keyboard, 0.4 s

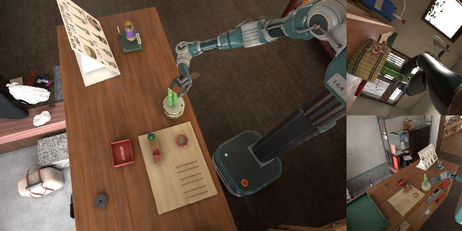R 7 841 497, -68 11 -73, 72 -9 -69, 20, tips 15 29 124, 24 64 125, 6 65 125, -10 41 61, -22 39 55. Base. Camera 968, 1 91 41, 100 -1 0

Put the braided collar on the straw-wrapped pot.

> d20 r4 w12 k3 e3 l4 z20 thumb 0 -12 0 index 0 13 0 middle 0 13 0 ring 0 -1 3 little -1 0 3
